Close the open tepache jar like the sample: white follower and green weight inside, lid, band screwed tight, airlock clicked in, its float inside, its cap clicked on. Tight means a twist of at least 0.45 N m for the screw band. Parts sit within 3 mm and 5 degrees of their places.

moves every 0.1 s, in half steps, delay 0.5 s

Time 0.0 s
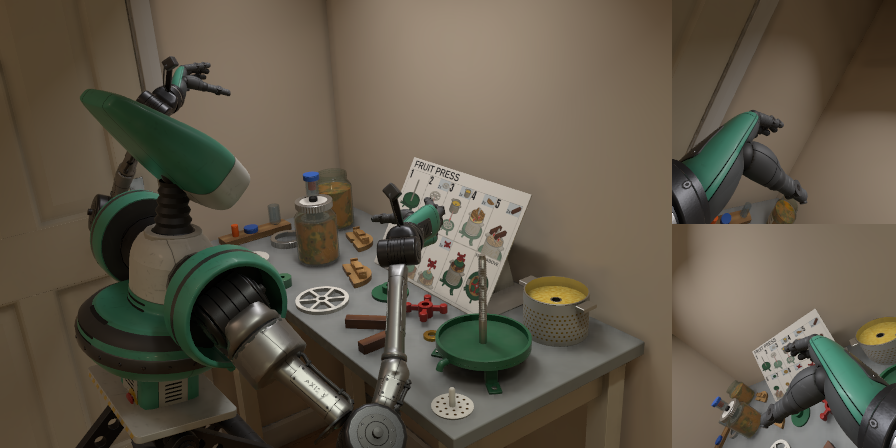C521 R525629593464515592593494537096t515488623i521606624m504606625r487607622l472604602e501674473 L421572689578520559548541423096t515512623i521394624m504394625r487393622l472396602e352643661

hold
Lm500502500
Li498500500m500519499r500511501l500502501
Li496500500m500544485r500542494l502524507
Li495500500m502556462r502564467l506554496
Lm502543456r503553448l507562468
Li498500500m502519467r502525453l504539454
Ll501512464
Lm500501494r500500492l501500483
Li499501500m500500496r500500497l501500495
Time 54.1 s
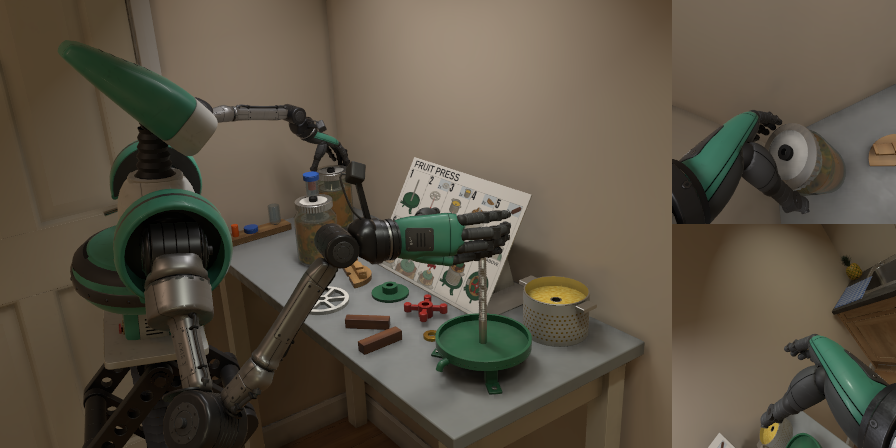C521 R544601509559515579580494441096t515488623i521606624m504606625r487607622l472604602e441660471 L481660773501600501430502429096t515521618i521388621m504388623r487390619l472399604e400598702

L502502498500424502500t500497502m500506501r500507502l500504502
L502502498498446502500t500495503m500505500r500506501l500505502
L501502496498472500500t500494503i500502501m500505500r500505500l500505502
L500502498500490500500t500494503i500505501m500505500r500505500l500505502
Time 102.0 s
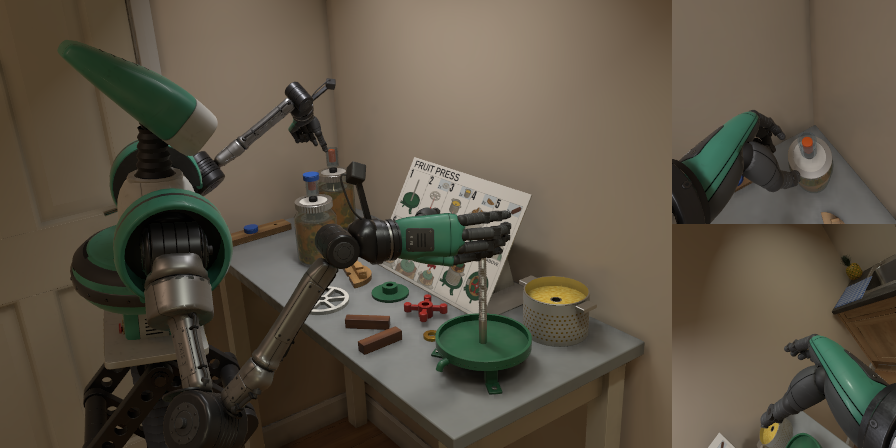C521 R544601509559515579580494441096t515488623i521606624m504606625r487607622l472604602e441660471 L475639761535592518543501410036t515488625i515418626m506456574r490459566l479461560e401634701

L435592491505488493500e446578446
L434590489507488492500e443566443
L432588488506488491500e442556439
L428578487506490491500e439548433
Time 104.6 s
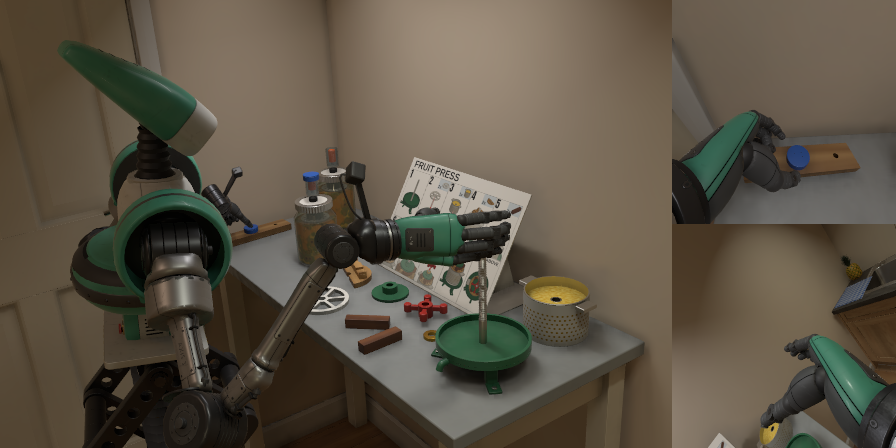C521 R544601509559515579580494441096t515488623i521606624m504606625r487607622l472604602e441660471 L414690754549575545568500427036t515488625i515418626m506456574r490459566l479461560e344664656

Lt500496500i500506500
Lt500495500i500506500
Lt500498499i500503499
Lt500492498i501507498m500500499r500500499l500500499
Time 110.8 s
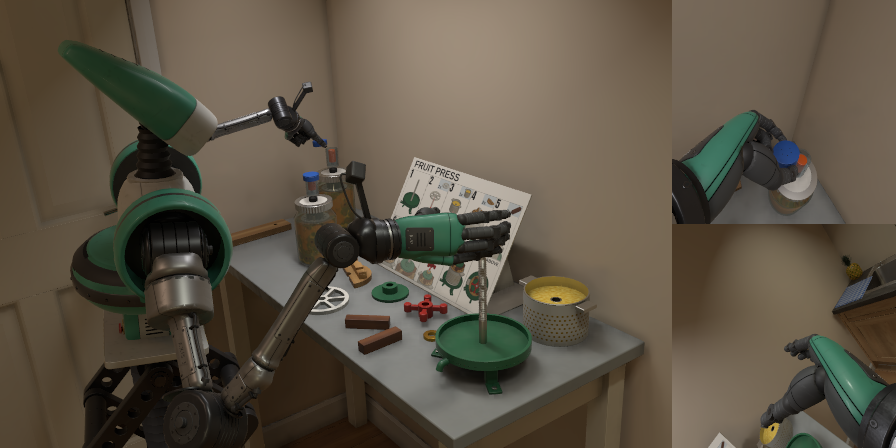C521 R544601510559515579580494441096t515488623i521606624m504606625r487607622l472604602e441660471 L475637768562574527539501408024t515480624i515427625m507455564r490458557l478459552e377616703

L498498500m500500501r500500501l501500501
Li500506499r500501501
hold
hold
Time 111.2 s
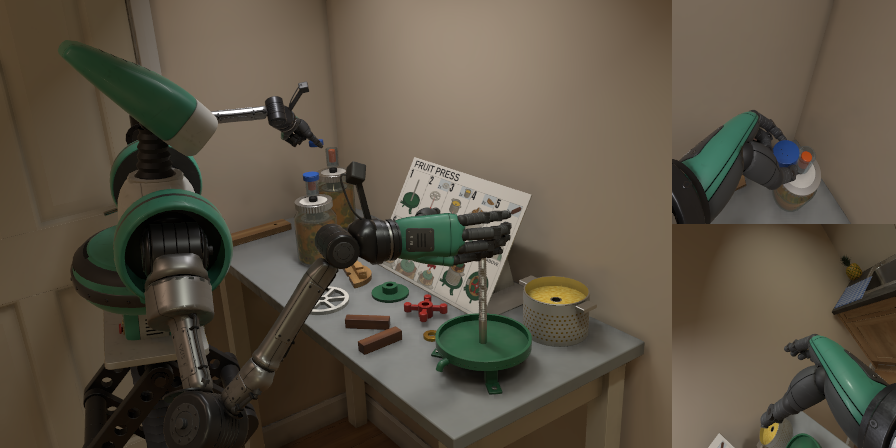C521 R544601509559515579580494441096t515488623i521606624m504606625r487607622l472604602e441660471 L473637767562574526539500408023t515479624i515427625m507455564r490457556l478459551e373601701

L517502505504500501500e517562513
Re500498500 L527506511507500503500e536640517
L530516518507498505500t501493499i501507499
L541516520509498504500t501491499i501508499
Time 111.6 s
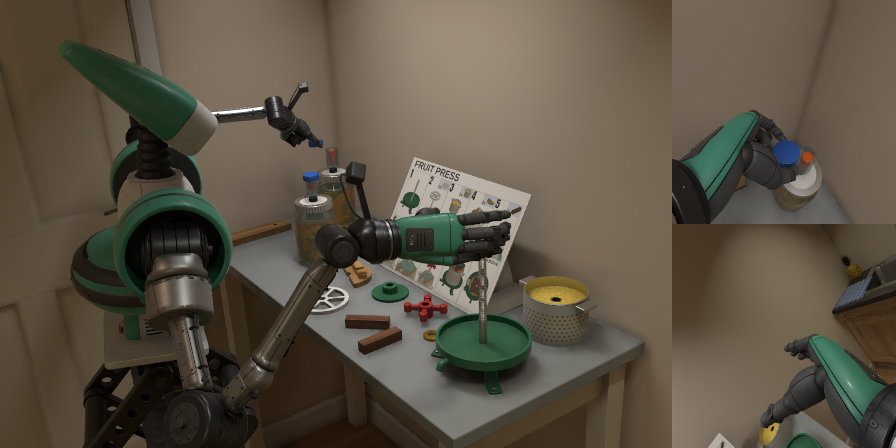C521 R544601509559515579580494441096t515488623i521606624m504606625r487607622l472604602e441660471 L473636767562574526539500408024t515480624i515427625m507455564r490458557l478459552e373600701

L542512514509498504500t501490498i501510498m500500499r500499499l500500499
L530512508507500505500t501488498i502511498
L515512503t500490498i501510498
L504512501t500494499i501506499
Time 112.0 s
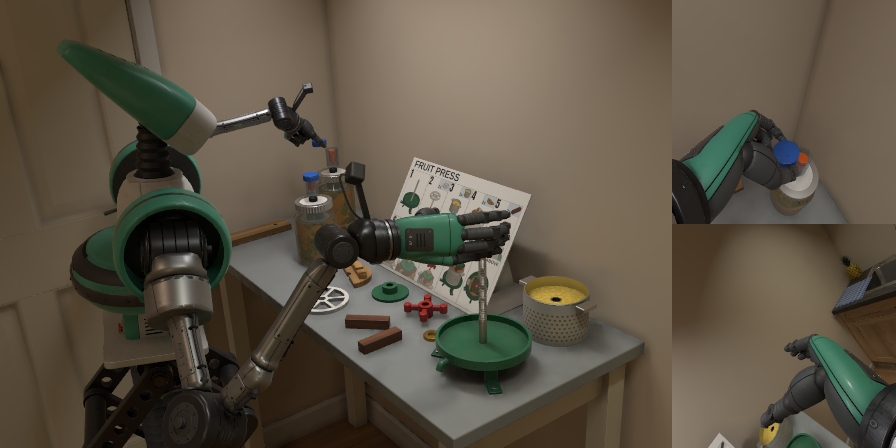C521 R544601509559515579580494441096t515488623i521606624m504606625r487607622l472604602e441660471 L476637768561575528538503408024t515480624i515426625m507455564r490458557l478459552e376613703

L500514500l501500501
L500516500m500500501r500501501
L500514502t499492499i500508499
Lt499493499i500507499
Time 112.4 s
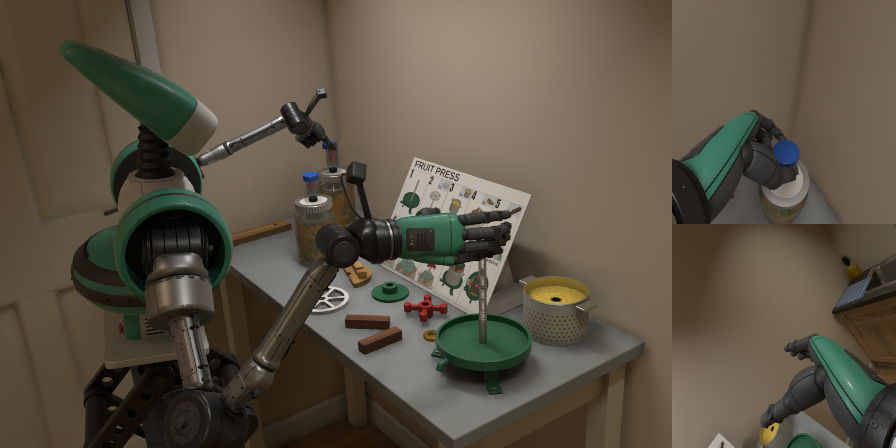C521 R544601509559515579580494441096t515488623i521606624m504606625r487607622l472604602e441660471 L484640771558575532538509408023t515479624i515427625m507455564r490457557l478459551e388630702

Lt500491499i501508499r500500499
Lt500493499i501505500
L498500500r499500500
hold
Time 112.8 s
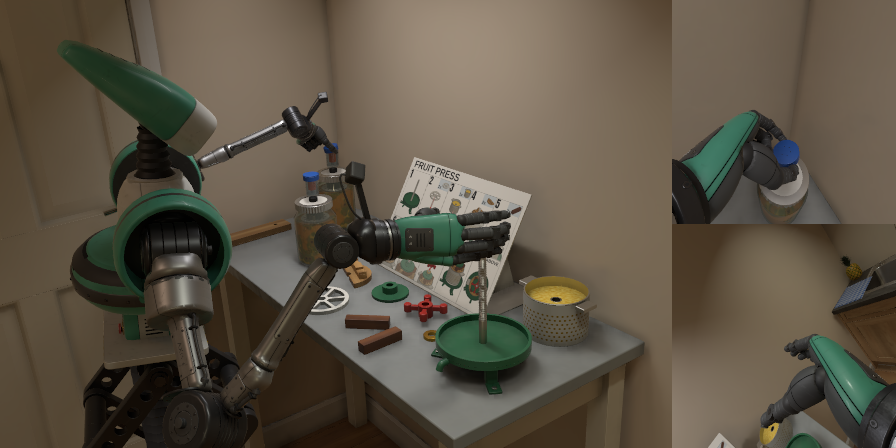C521 R544601509559515579580494441096t515488623i521606624m504606625r487607622l472604602e441660471 L484643771558575532538510408024t516480624i516427625m507455564r490458557l479459552e388631702

Lt500495499i500504499r500500501
Lt500499500i500501500r501500500
L498502500t500501500i500499500
L500500500t500501500i500498500r500500499
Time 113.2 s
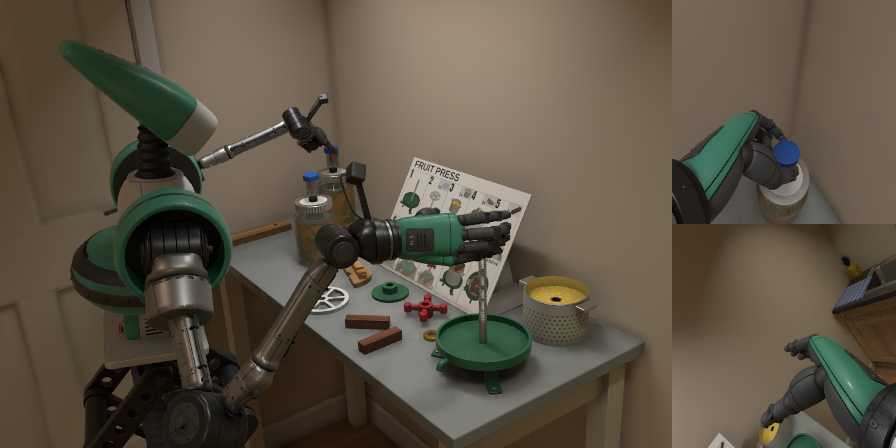C521 R544601509559515579580494441096t515488623i521606624m504606625r487607622l472604602e441660471 L484643771558575532538509408024t515480624i516427625m507455564r490458557l479459552e388632702

L500498500500500502500t500502500i500498500
L500492502494498509500t499502500i500497500
L498484502487498517500t499505500i500496500m500501502r500501502l500501501
L498476502480498523500i500496500m500501505r500501504l500502503
L496474501475498528500t500502500m500500506l501503503
L500480500476498530500m500500506l500501505
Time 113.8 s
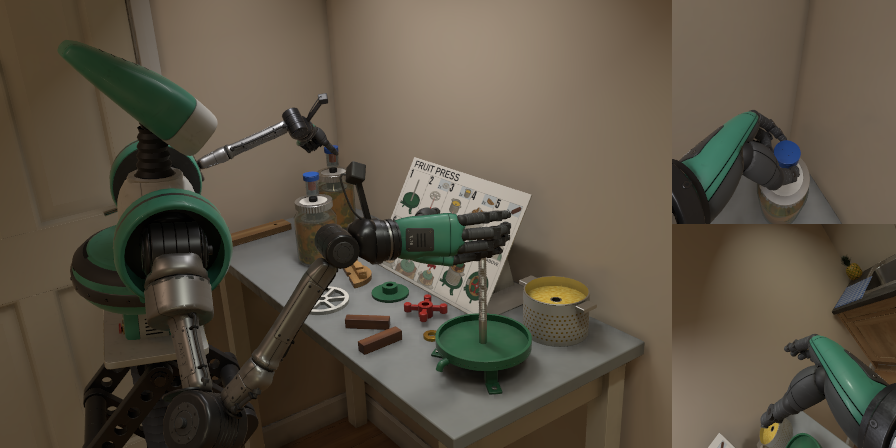C521 R544601509559515579580494441096t515488623i521606624m504606625r487607622l472604602e441660471 L484644771558575532538510408027t516482624i515425626m507455564r490458557l479459552e388632702

L502488502479498527500m500500505r500500502
L502494502487498517500r500500502
Ll501500502
Lr500500502
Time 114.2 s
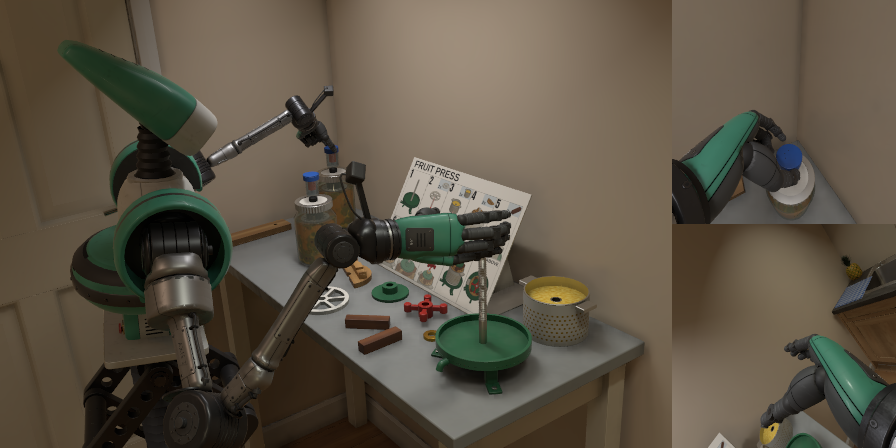C521 R544601509559515579580494441096t515488623i521606624m504606625r487607622l472604602e441660471 L483640771547585524538505408033t515487625i515421626m507456568r490459560l479460554e395632702

L498500500t500496500i500503500m500500501r500501503
Lt500491500i500509500l500500501
Lt500488500i500512500
Lt500489500i500512500
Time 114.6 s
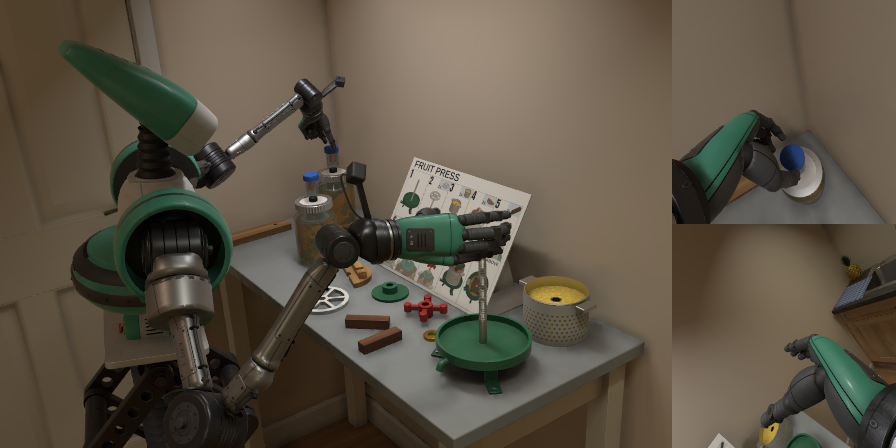C521 R544601509559515579580494441096t515488623i521606624m504606625r487607622l472604602e441660471 L483638770533594513539500408033t515487625i515420626m507456573r490459562l478461558e409628701

Lt499489500i500513500
Lt500489500i500506500
Lt500499500i500506500
Lt500497499i500503499m500500499l500500499
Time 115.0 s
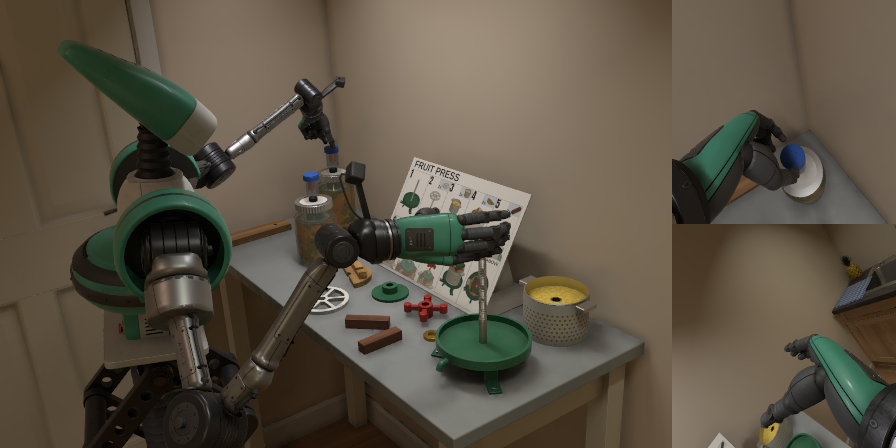C521 R544601509559515579580494441096t515488623i521606624m504606625r487607622l472604602e441660471 L483638771533593514539500408025t515481625i515426626m507456574r490460565l479461560e409628701

Lt501492497i502511497m500500497r500499498l500499498
Lt501490497i502511497r500500497l501500497
Lt500499500i500498500m500500501r500500501l500500501
Lt500499500i500499500m500500501r500500501l500500501
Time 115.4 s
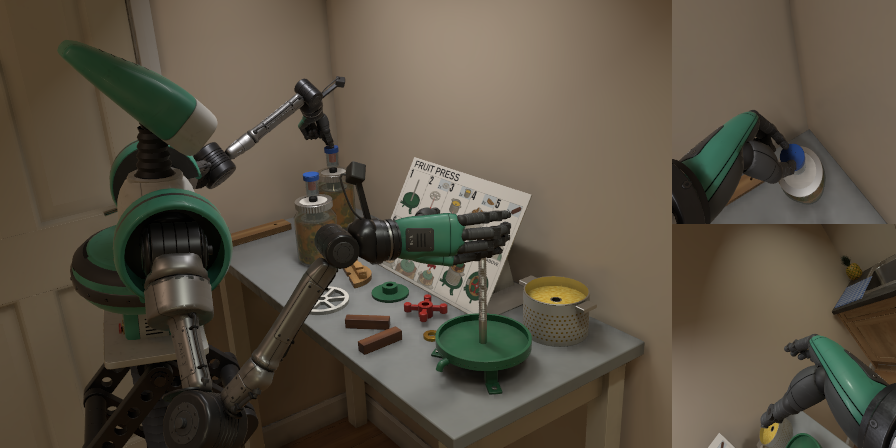C521 R544601509559515579580494441096t515488623i521606624m504606625r487607622l472604602e441660471 L483638770533593514539500408009t515471625i515438626m507456574r490460565l479461560e409628701

Lt499504502i498493502m500500502r500500503l500500502
Lt500501500i500500501r500500501
Lt500495499i500505499m500500498r500500499l500500499
Lt500500501i500499500m500500501r499500500l501500500
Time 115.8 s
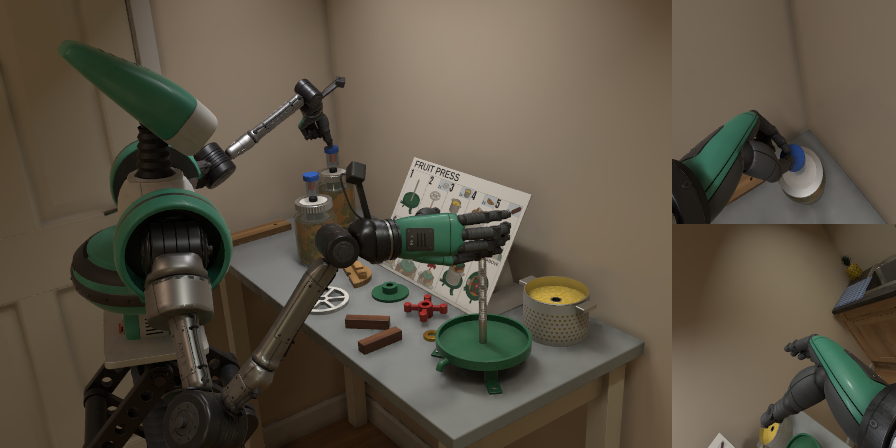C521 R544601509559515579580494441096t515488623i521606624m504606625r487607622l472604602e441660471 L483638771533593514539500408000t516463622i517449623m507456572r490460563l479461558e409628701

Ll501500500
L500500500r500500501l500500501
L500508500t500501500
L500514500
L500522500
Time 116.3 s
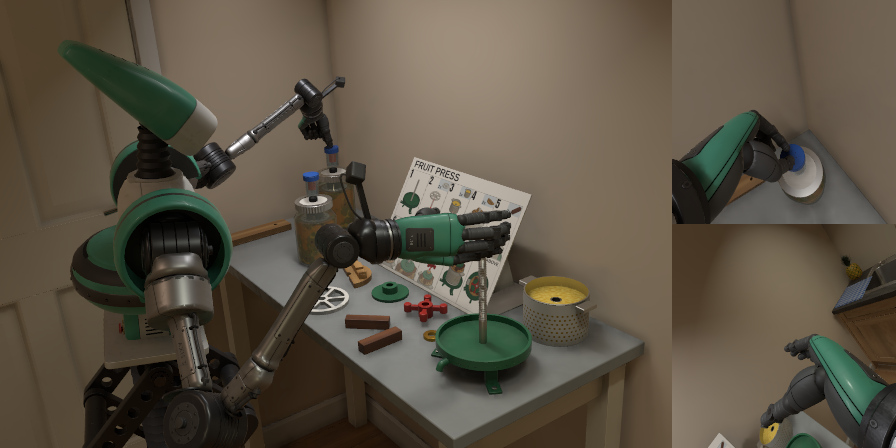C521 R544601509559515579580494441096t515488623i521606624m504606625r487607622l472604602e441660471 L483638771533593514539500408000t515465623i516444625m507456574r491460566l479461559e409628701

L502526502
L502532502
L503540503t497502501i499499501
L505546503
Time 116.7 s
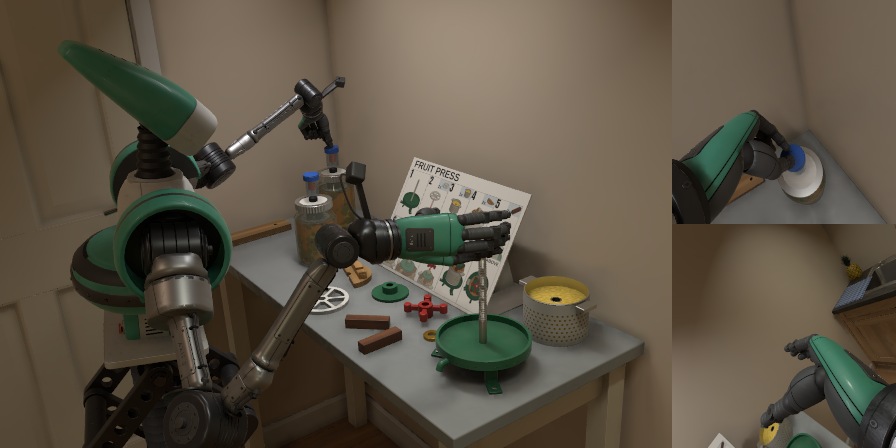C521 R544601509559515579580494441096t515488623i521606624m504606625r487607622l472604602e441660471 L483638771533593514539500408001t515465625i516442625m507456575r490460566l479461560e409628701

L505552505t496503501
L504508509498500500500
Lt495503500
Lt495503500
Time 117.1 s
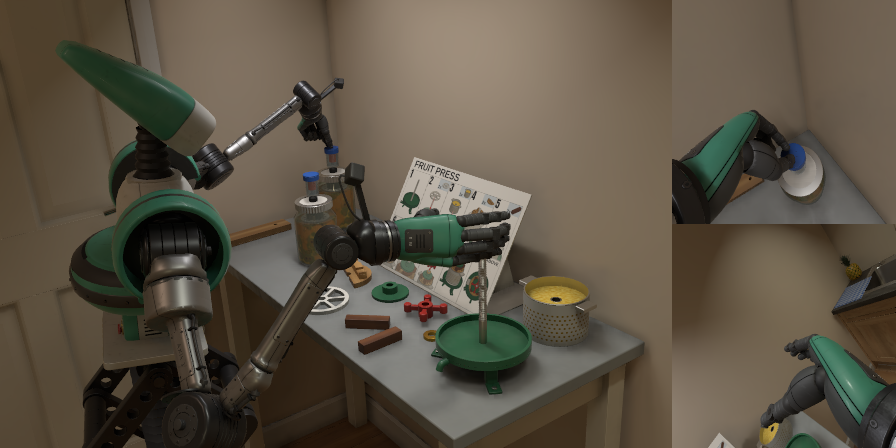C521 R544601508559515579580494441096t515488623i521606624m504606625r487607622l472604602e441660471 L483639770534593515539500408000t517464624i516442625m507456575r490460566l479461560e408629701

L500510500t498501500
L500510500
Lt498500500i500500499
L502506502
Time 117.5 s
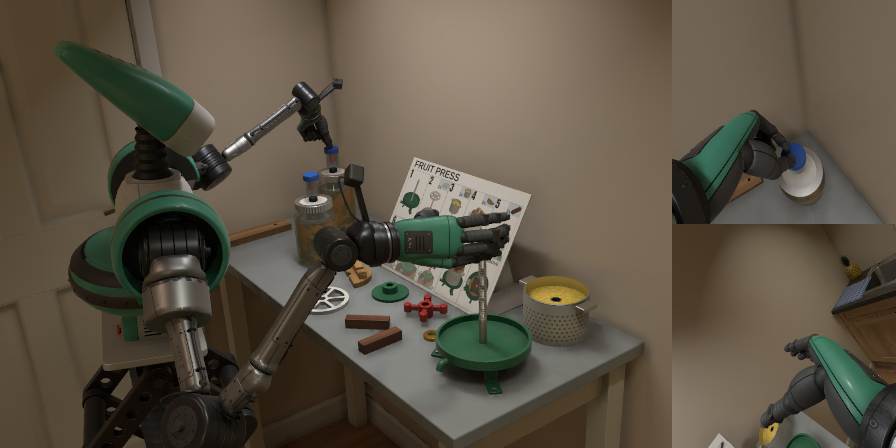C521 R543601508559514579580494441096t515488623i521606624m504606625r487607622l472604602e441660471 L483639770535592515539501408000t517464624i516442626m507456575r490460566l479461560e407629701

hold
L500502502t498504500i499497500
L500488502t498510500i499491500
L500470500t499518500i499486500
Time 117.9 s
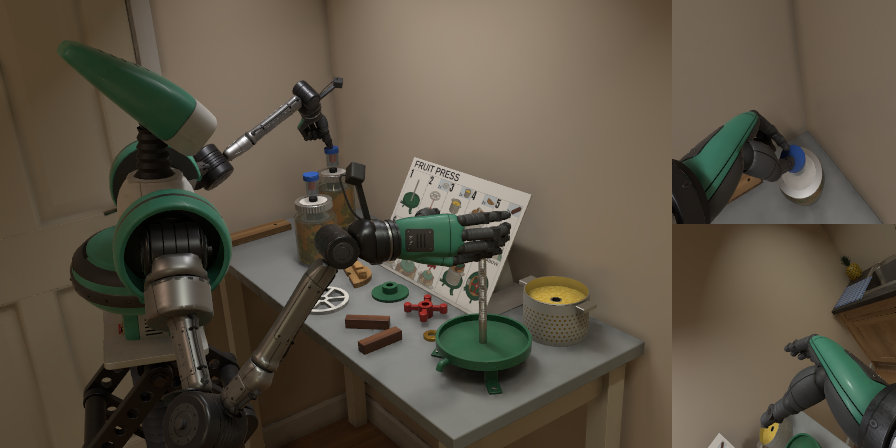C521 R544601509559515579580494441096t515488623i521606624m504606625r487607622l472604602e441660471 L483639771536592515539500408003t515466624i516441626m507456575r490460566l479461560e407629701

R500500500 L500448500t501519500i500483500
L500436498t502512500i500487500
L500440498t502505500
L500454500t501500500
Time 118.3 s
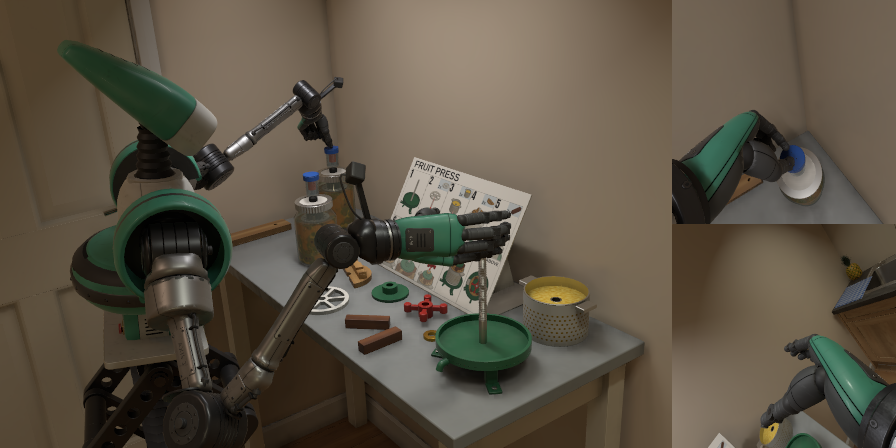C521 R544601509559515579580494441096t515488623i521606624m504606625r487607622l472604602e441660471 L483639771535592515539500408004t514467624i516440625m507456575r490460566l479461560e408629701

L500476502
L500492500
L500500500
hold
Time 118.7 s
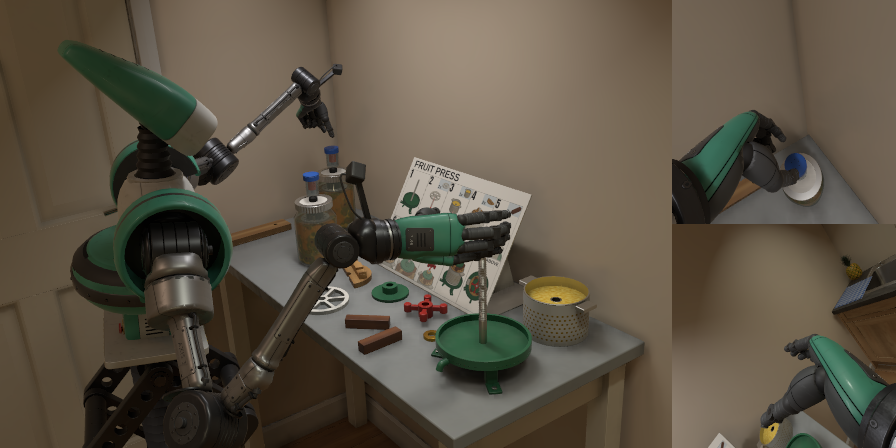C521 R544601509559515579580494441096t515488623i521606624m504606625r487607622l472604602e441660471 L483628771535592515539500408032t514486624i515422625m507456575r490460566l479461560e411625701

hold
hold
hold
hold
L498500502
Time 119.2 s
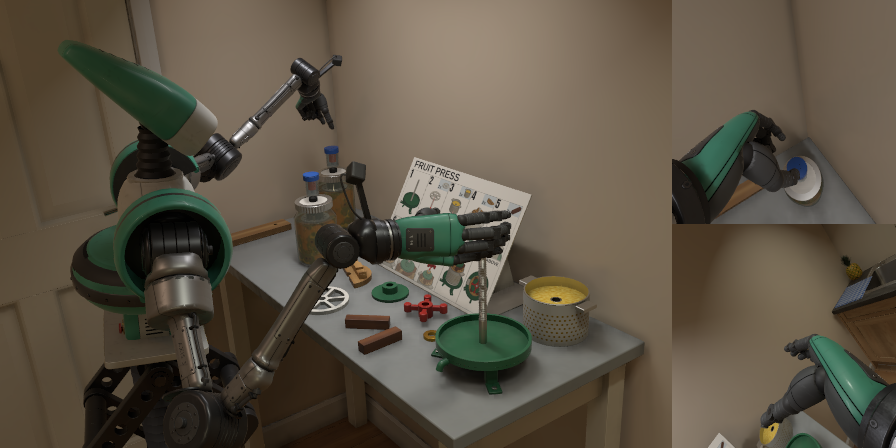C521 R544601509559515579580494441096t515488623i521606624m504606625r487607622l472604602e441660471 L483623771535593515539500408032t515486624i515421625m507456575r490460566l479461560e414623700

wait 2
L500500500
hold
L498502498
L489512488501504496500
L477522478504508489500
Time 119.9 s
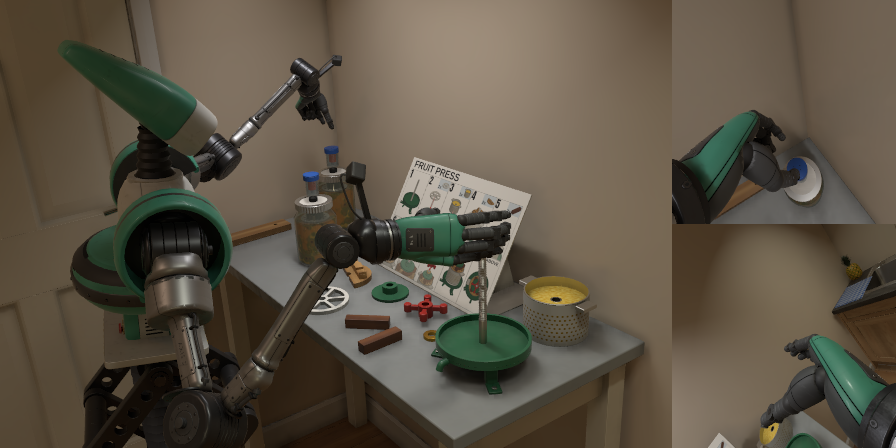C521 R544601509559515579580494441096t515488623i521606624m504606625r487607622l472604602e441660471 L483623771535593515539500408032t515486624i515421625m507456575r490460566l479461560e414622700

L467528470505510487500e405528514
L462530467503510487500e392512511
L469528468503510487500e399496507
L473526471501510487500e406484502
L480522472502510489500e420476499
L484520473500510492500e438486495
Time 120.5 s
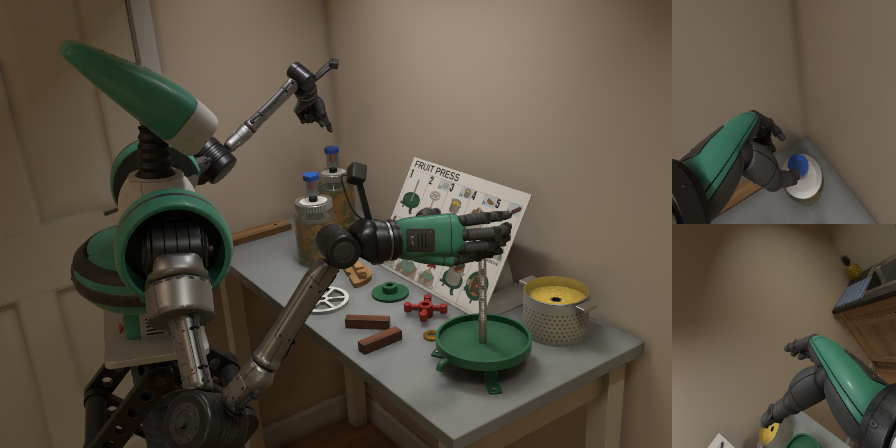C521 R544601509559515579580494441096t515488623i521606624m504606625r487607622l472604602e441660471 L481626769538591515536500407032t515486624i515421625m507456575r490460566l479461560e407626701

L488520474501510494500e457514491
L485520479501508494500e472548485
L477524478502508491500e481576477
L468532474503508487500
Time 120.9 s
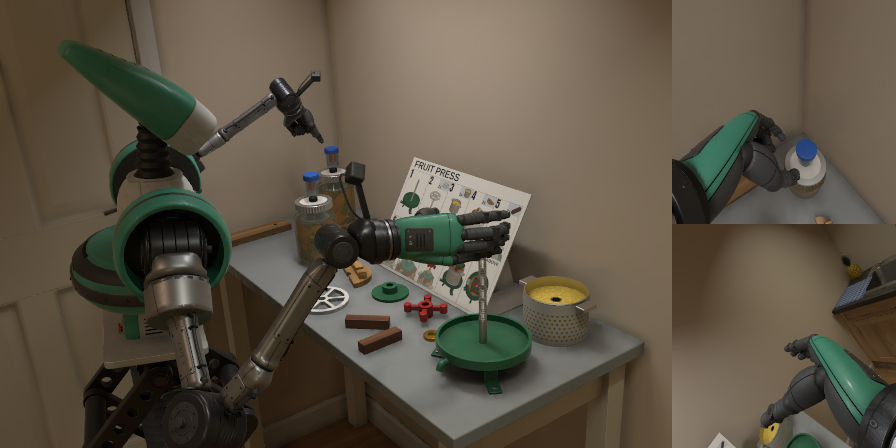C521 R544601509559515579580494441096t515488623i521606624m504606625r487607622l472604602e441660471 L475632763548586515531500405032t515486624i515421625m507456575r490460566l479461560e386626703

L463536469503510485500
L462536467503510485500
L465532469503510487500
L470530474504510489500
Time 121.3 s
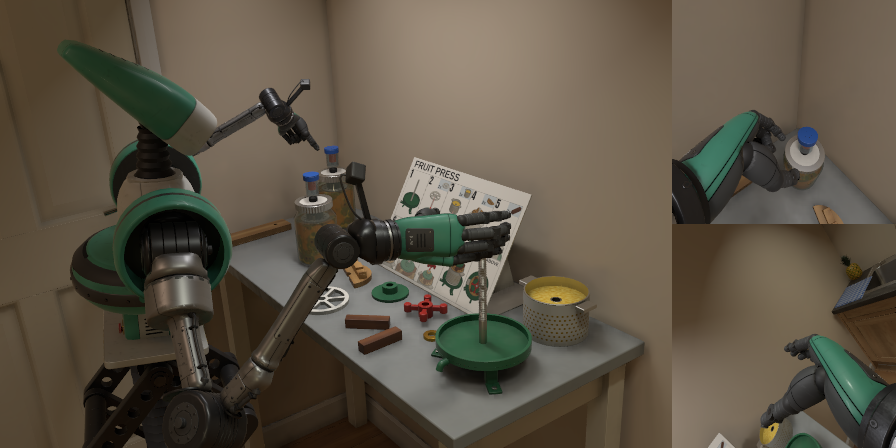C521 R544601509559515579580494441096t515488623i521606624m504606625r487607622l472604602e441660471 L471636758554583513525499403032t515486624i515421625m507456575r490460566l479461560e377629701

L480522482503506493500
L492510491
hold
hold
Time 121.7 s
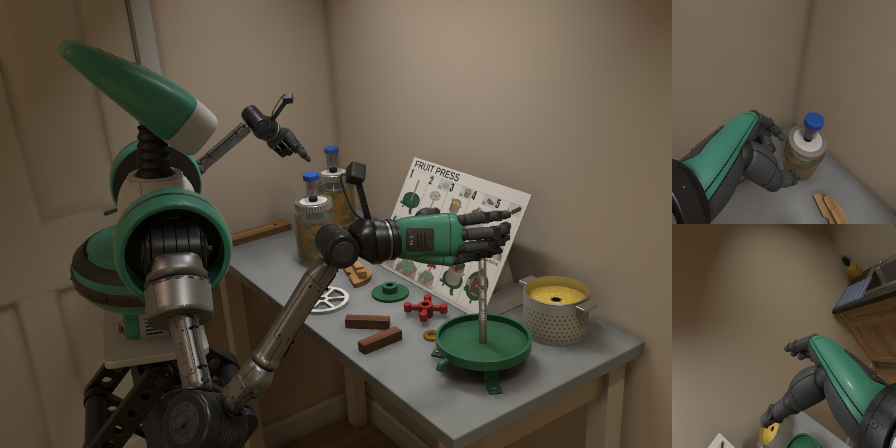C521 R544601509559515579580494441096t515488623i521606624m504606625r487607622l472604602e441660471 L464643752563577511518499402032t515486624i515421625m507456575r490460566l479461560e371649692

L500500500
hold
hold
hold
